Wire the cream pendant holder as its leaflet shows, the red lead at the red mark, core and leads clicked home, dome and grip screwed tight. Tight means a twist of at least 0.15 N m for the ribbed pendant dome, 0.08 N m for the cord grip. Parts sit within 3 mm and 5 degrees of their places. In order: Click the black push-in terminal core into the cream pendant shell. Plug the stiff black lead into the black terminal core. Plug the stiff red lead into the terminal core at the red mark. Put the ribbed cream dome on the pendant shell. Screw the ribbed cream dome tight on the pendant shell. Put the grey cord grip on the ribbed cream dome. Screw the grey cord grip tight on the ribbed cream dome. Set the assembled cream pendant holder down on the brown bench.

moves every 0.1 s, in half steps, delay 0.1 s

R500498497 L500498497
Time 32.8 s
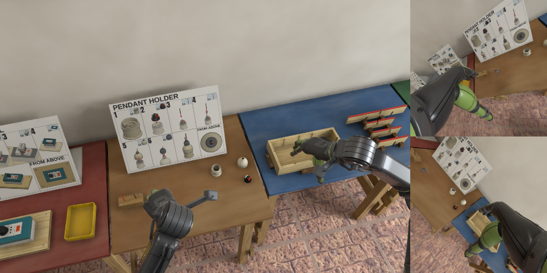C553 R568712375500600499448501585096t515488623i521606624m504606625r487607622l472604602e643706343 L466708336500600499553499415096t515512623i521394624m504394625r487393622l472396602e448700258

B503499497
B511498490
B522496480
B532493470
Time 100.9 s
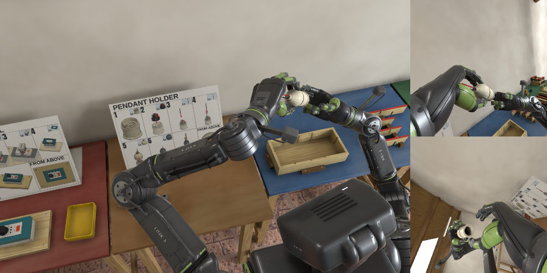C553 R565660395434442452438506578054t515512624i524581625m506581625r490540566l479539559e641745360 L546643383563562546493564423032t515478625i524431625m505431625r490457555l478458551e450671339

R486486489499500501500
hold
R500500497
hold
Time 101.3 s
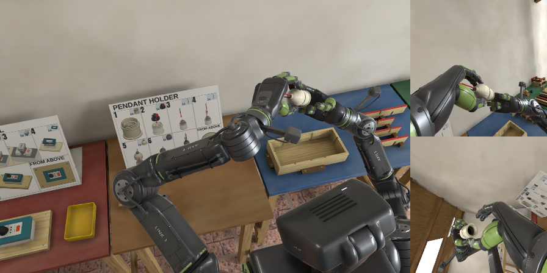C553 R561656393437438453437504578054t515512624i524581625m506581625r490540566l479539559e640744362 L547643383563562547494564424032t515478625i524431625m505431625r490457555l478458551e451671339

L500498497
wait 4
R498496496
hold
hold
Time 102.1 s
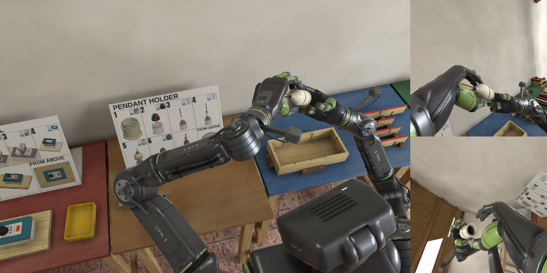C553 R561656393437438453437504578054t515512624i524581625m506581625r490540566l479539559e640744361 L547643383563562547494564424032t515478625i524431625m505431625r490457555l478458551e451671339

hold
R488490489501502499500
R480482481
R475476477
R475476479499500499500
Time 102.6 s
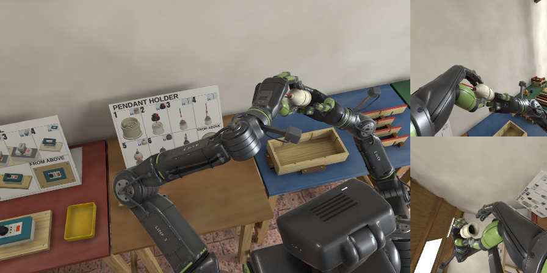C553 R558654391436439453438504578054t515512624i524581625m506581625r490540566l479539559e641741363 L547643383563562547494564424032t515478625i524431625m505431625r490457555l478458551e451671339

R480480484
R487486488
R493492490
R497496494
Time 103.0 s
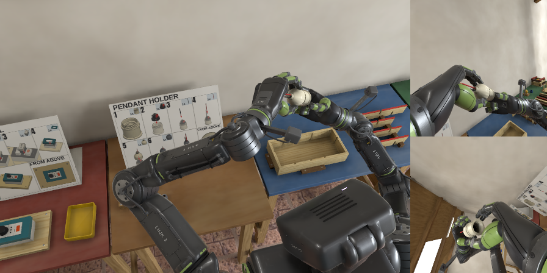C553 R554651388436439453438505578054t515512624i524581625m506581625r490540566l479539559e643736366 L547643383563562547494564424032t515478625i524431625m505431625r490457555l478458551e451671339

hold
hold
Rt500505500i500495500m500495500
hold
Rt500505500i500495500m500495500
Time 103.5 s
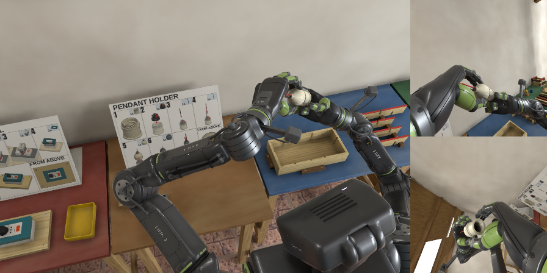C553 R554650388436439453438505578049t515514625i524578625m506579625r490540566l479539559e643736366 L547643383563562547494564424032t515478625i524431625m505431625r490457555l478458551e451671339

Rt500504500i500495500m500495500
Rt500504500i500495500m500495500
Rt500504500i500495500m500495500
Rt500504500i500495500m500495500
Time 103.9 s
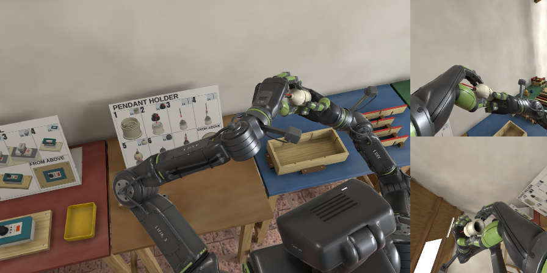C553 R554650388436439453438505578038t515519625i524572625m506572625r490540566l479539559e643736366 L547643383563562547494564424032t515478625i524431625m505431625r490457555l478458551e451671339

Rt500505500i500495500m500495500
Rt500505500i500494500m500495500
Rt500500499i500499500m500495500
Rt501511497i499494498m500496498r500500499
Rt502522494i498490497m500492496r500500497l500500497
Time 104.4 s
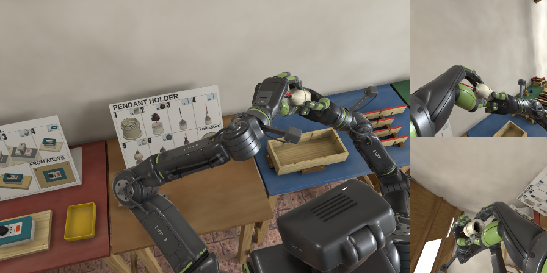C553 R554650388436439454438505578031t515521625i524568626m506567626r490540566l479539559e643736366 L547643383563562547494564424032t515478625i524431625m505431625r490457555l478458551e451671339

Rt502526492i498488496m500490495
Rt501521495i499490497m500492497r500500497
Rt502520495r500500497l501500498
Rr500500497l501501498
